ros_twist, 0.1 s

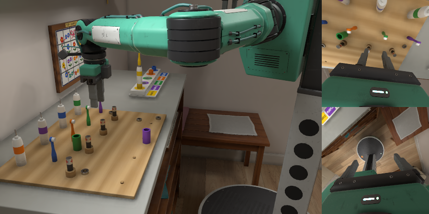R 302 -156 337, 0 0 -100, 0 -100 0, 110. L 444 561 113, 0 0 -100, 37 -93 0, 42. Base. Camera -154 1152 426, 49 -79 -38, -85 -53 2

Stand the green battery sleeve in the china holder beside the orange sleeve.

right_twist: {linear: {x: 0.000, y: 0.000, z: 0.000}, angular: {x: 0.00, y: 0.00, z: 0.00}}
right_gripper: {position: 0.110}
left_twist: {linear: {x: -0.077, y: 0.246, z: -0.025}, angular: {x: 0.00, y: 0.00, z: 0.00}}
left_gripper: {position: 0.042}
cmd_vel: {linear: {x: 0.000, y: 0.000}, angular: {z: 0.00}}
